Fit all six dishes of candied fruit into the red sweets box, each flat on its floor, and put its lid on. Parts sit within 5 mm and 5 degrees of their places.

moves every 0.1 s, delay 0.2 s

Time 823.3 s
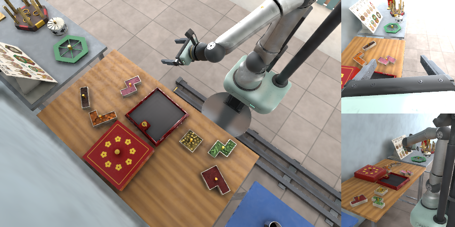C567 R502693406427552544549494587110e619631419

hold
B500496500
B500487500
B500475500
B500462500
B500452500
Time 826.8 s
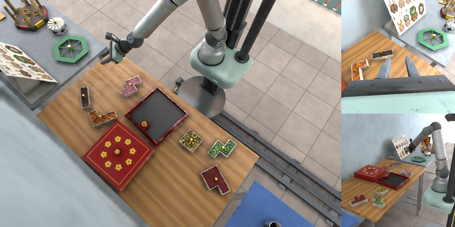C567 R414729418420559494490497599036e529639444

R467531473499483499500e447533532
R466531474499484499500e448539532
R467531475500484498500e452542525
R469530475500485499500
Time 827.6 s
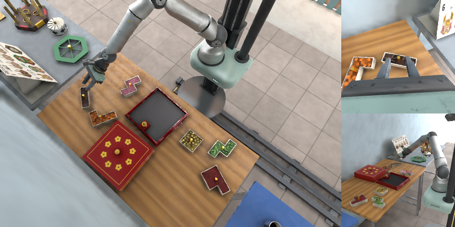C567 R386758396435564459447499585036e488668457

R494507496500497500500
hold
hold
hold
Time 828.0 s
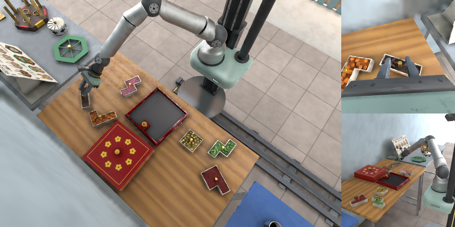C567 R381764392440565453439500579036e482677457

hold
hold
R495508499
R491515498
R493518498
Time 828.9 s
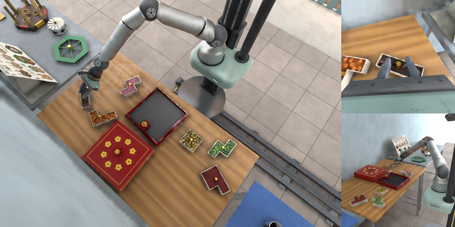C567 R378771391440564453439500579036e479683457

R500506500
R500504500
hold
R500500500
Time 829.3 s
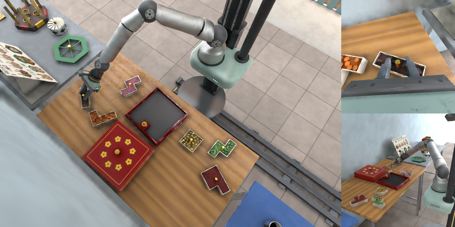C567 R378775391440564453439500579036e477686457

R500499500500500500464
hold
R500500500
hold
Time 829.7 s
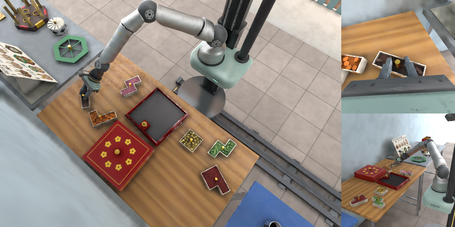C567 R378775391440564453439500579015e477687458

R501498500
R506488500500502500500
R514476500500504500500
R529473499500509500500e520464499
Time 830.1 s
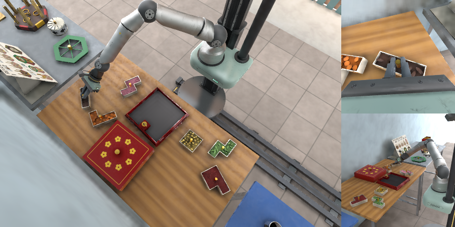C567 R378774391439564453439500579012e477686458

R542478499500513500500
R549483500500515500500
R551487500500516499500
R552490499500516499500
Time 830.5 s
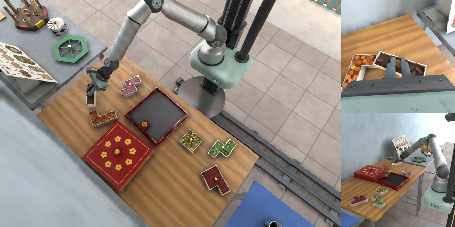C567 R392764391433564463452500588012e485672458

R553492499500516500500
R553494500500517500500
R553495499501517500500
R553496500501517499500
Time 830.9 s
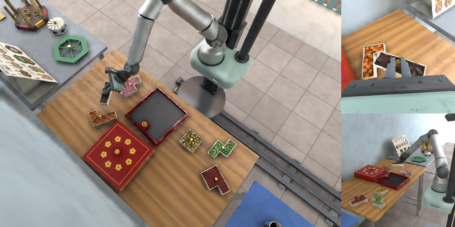C567 R416759391426564480474501597012e496660456

R554498500500517499500
R555499499500517500500
R555500499500517500500
R555502499500516500500e509497478
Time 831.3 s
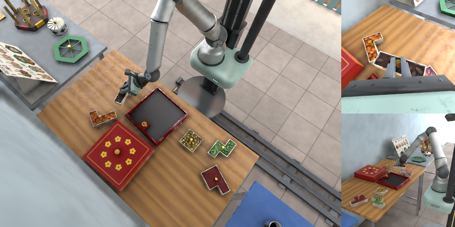C567 R439758391423564499500500600012e505652447

R553504499500516500500e505501478
R547507499500515500500e502505478
R539509499501512499500
R528511500500509499500
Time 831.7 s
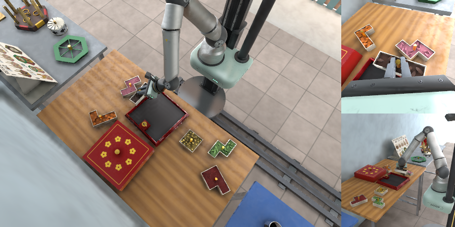C567 R463759391425564518523501597012e510650438

R518512499500506500500
R508509499
R502503499
hold
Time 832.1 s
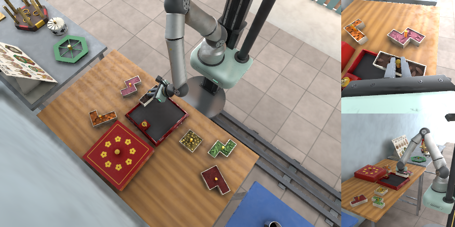C567 R473763391428564527535500594012e509653430

hold
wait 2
R501501500
R501502500
R500503500
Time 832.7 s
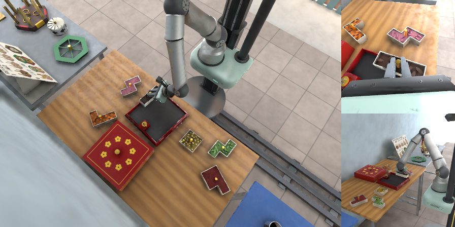C567 R474764390428564527535500594012e509654429

R500504500
R500505500
R500506500
R500506500
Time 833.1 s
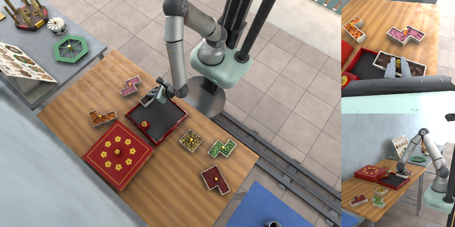C567 R474765390428564527535500594012e508655428

R500505500
R500505500
R500505500
R500505500
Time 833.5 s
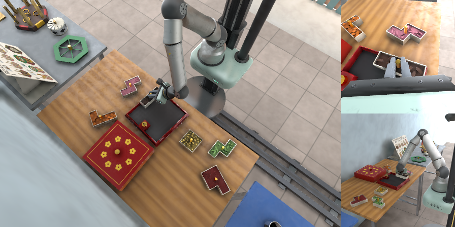C567 R474768390428564527535500594012e506656427

R500505500
R500506500
R501506500
R501505500
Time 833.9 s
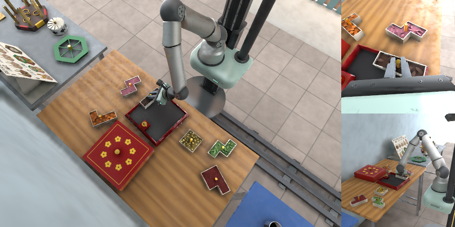C567 R474770390428564527535500594012e505658426

R500502500
hold
hold
R500500500500500500514
hold
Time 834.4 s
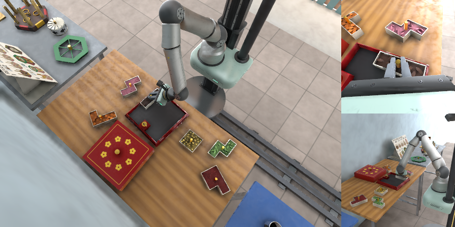C567 R474772390428564527535500594012e504660425

hold
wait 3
R499497501
R495487503500499500500e505490512
R489478508499498500500e510481522
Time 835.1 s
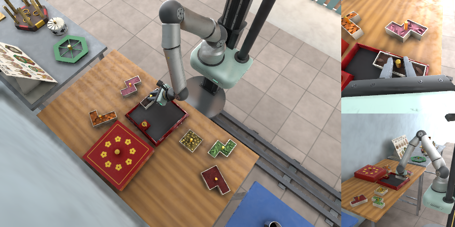C567 R474772390428564527535500594026e504660425

R476479517499495499500e511479531
R465486524500493498510e508482536
R460494528500492498500
R460499528499492498500
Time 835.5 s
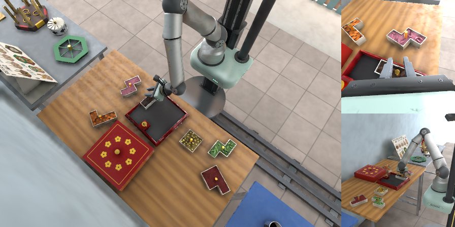C567 R468764394427565523531501595026e507653433

R466503525499493498500
R472505520500494498500
R479507514500496499500
R486508510500497500500e490506510
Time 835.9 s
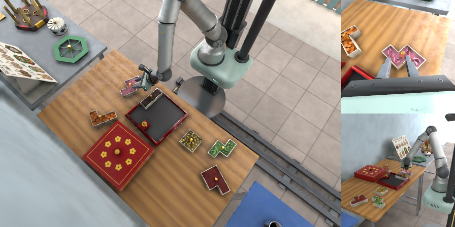C567 R451764406428567514520500598036e509649447

R494505505
hold
hold
R500500500
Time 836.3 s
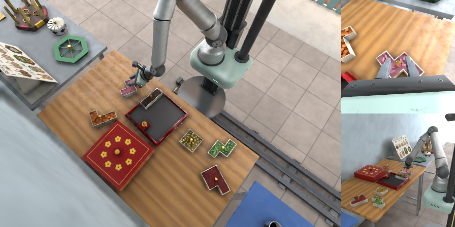C567 R445766411428568511515500599036e505651451

R499502500
R496509500
R493515501
R494515500
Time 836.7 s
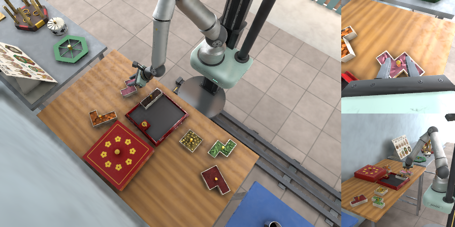C567 R444767411428568511515500599036e505651451

R497512500
R499510500
R500507500
R500504500
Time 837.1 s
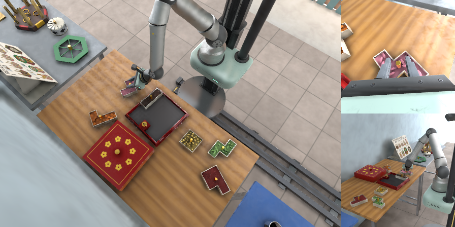C567 R442773411428568511515500599036e499656450

hold
hold
R501500500499500500464
hold
hold
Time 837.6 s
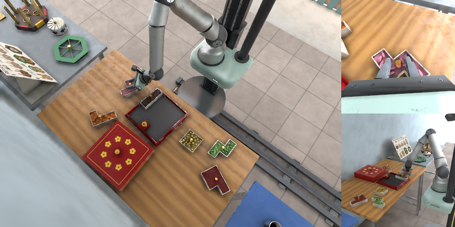C567 R442775411427568511515500599036e498658450

hold
R500496500
R501484498
R504471495
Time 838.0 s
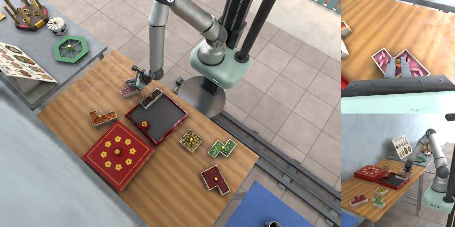C567 R442775411428568511515501599012e498658450

R514465485501498500500e529476500
R523466475501496500500
R529474468500495500500
R532482463500494500500
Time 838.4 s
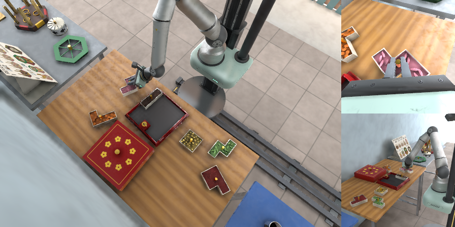C567 R445764408427568510514500599012e507650450

R534488461500494500500
R535492460500493500500e508498485
R535495460500493500500e503501484
R535498461500494500500e501504481
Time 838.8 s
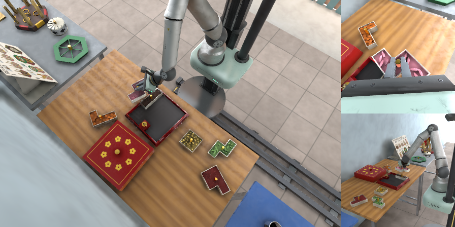C567 R459755392427568504505500600012e517644444

R536501460500494500500e499506478
R536504460500494500500e497509475
R535506460500494500500e495511472
R534509462499494500500e494513471
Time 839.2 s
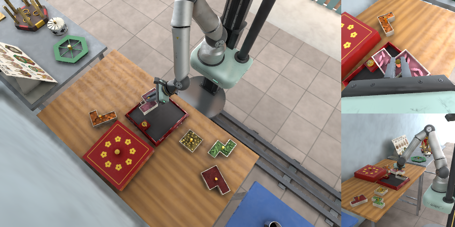C567 R475754375427568497495500600012e517646436

R529512468499494500500e494514473
R523513475500495500500e495515476
R516514483
R509513490500498500500
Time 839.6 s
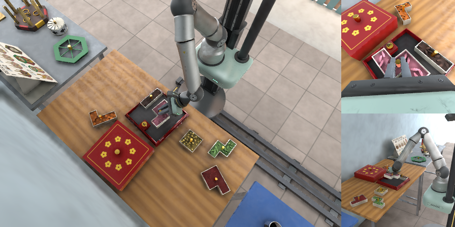C567 R490758358427568490486500599012e515652423

R504508496
R501502499
hold
hold
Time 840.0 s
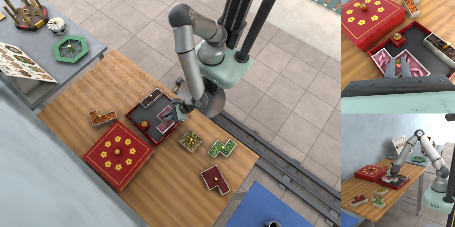C567 R495764353428568488483500599012e513656416

hold
R500502500
R500504500
R500505500
R500505500
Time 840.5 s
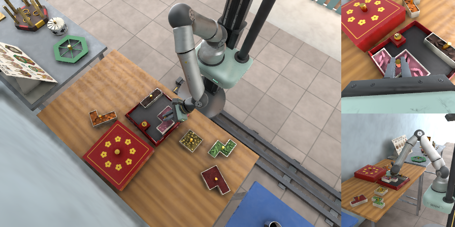C567 R494764353428568488483500599012e513657416

R500505500
R500505500
R501505500
R501505500
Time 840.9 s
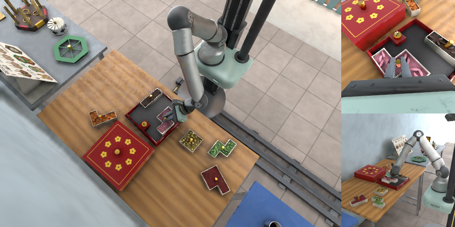C567 R494766353428568488483500599012e512658415

R500505500
R500505500
R500506500
R500506500
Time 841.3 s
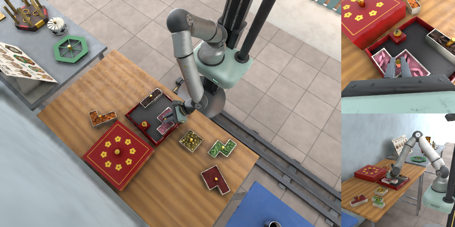C567 R494769353428568487483500599012e511660413

R500505500
R500504500
R500503500
hold
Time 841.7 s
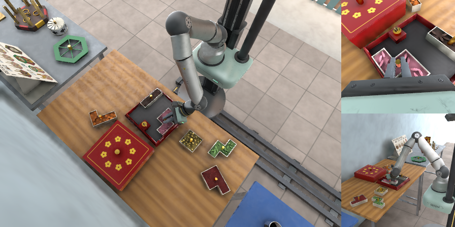C567 R494771353428568488483500599012e510662412

hold
R500501500500501500514
hold
hold
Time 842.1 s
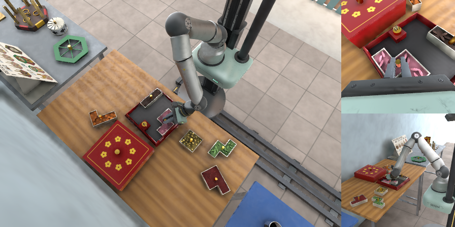C567 R494772353428568487483500599012e510662411

hold
R501496500
R502483499500499500500e504489511
R507472495500498500500
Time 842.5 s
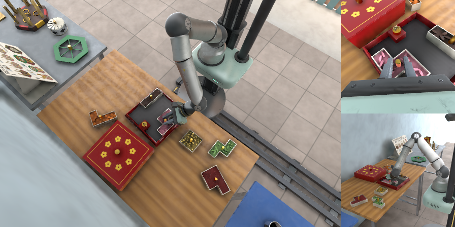C567 R494772353428568488484500599026e510662411

R519472487500496500500
R532478477500494500510
R539488472500493501500e513501484
R542498470500492501500e510509476
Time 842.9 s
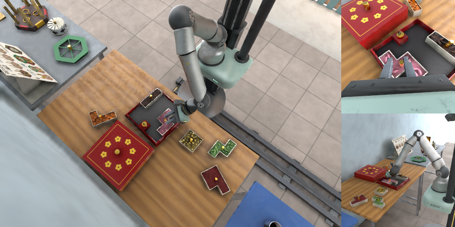C567 R499763350428568485480500598026e515656414

R543505470500492500500e510513472
R541508472499493500500e511515472
R534510476499494501500e510515474
R527511481500495501500
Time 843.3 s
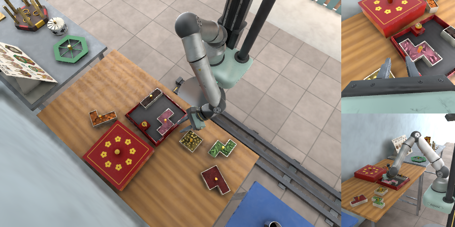C567 R517760337430568477469500595036e520659405

R520511486500496500500
R513509491500497500500
R506505496
hold
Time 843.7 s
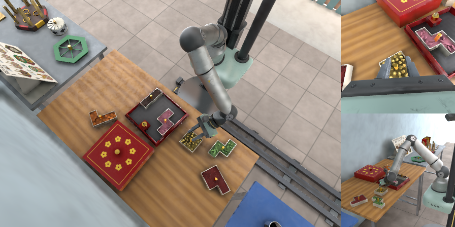C567 R529765328431567472462500592036e524665395

hold
R496508499
R493515497
R494516497
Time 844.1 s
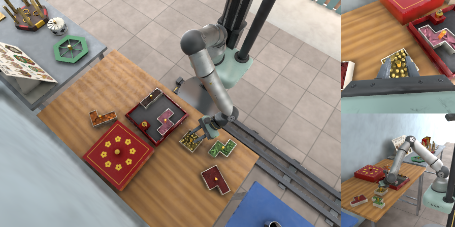C567 R531766327432567471461500592036e525667393

R498513499
R499510500
R499507500e496507497
R500504500
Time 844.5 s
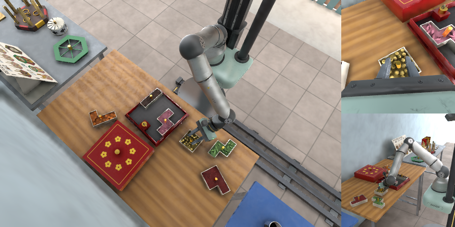C567 R529773326432567471461500592036e524671390

hold
hold
R500500500500500500464
hold
